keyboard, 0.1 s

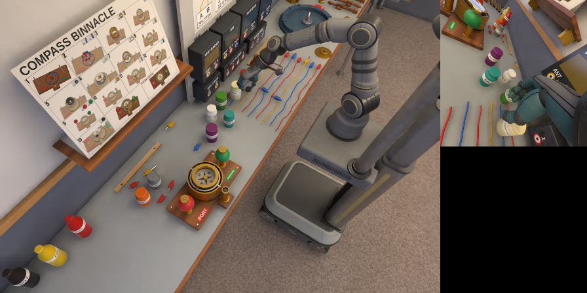R 131 929 890, -1 100 0, -97 -1 -26, 27, tips 13 19 104, 20 59 105, 6 59 105. Base. Camera 1069, 1 85 53, 100 -1 0

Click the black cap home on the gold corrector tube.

> d5 f9 w23 e1
